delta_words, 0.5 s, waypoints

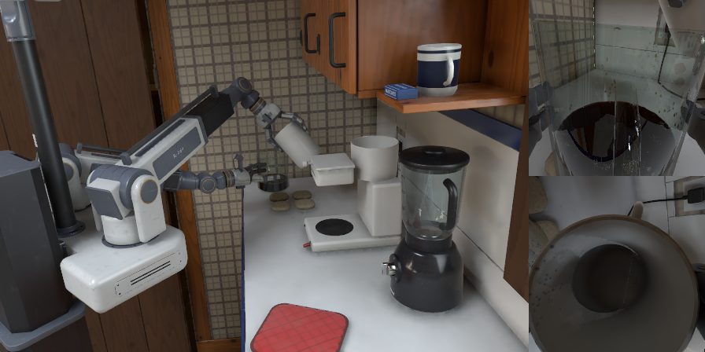R 69 408 1510, 69 72 2, 72 -68 -12, 92, tips 0 -58 145, 12 50 147, -12 52 147. L -19 543 1543, 90 6 43, 43 0 -90, 107, tips 0 63 146, 12 -61 147, -12 -61 147. Camera 686, -2 34 94, 100 7 0

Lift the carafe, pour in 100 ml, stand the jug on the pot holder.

R left 1 up 1 tipaway 0 close 15t500533498i500474498m500473498 L up 1 tipaway 0 close 15t500469501i500525501m500525501
